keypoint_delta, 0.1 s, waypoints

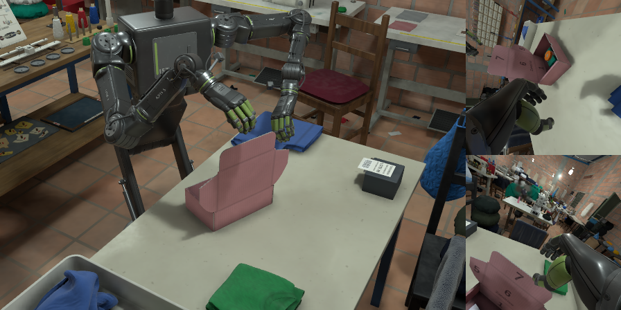R 41 702 1247, 35 94 -5, 72 -30 -63, 45, tips 15 17 124, 21 77 125, 4 77 125, -13 77 122, -28 79 110. L 205 905 1535, 32 90 -29, 66 1 75, 42, tips 15 -18 124, 21 -75 125, 4 -75 125, -13 -76 122, -27 -78 109. Base. Camera 1059, 1 54 84, 100 -2 0

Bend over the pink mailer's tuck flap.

R502501497502498498495502504t500500500i500499500l500500500 L499501497504501504498501497t500500500i500500500m500501500r500500500l500500500 B500500500
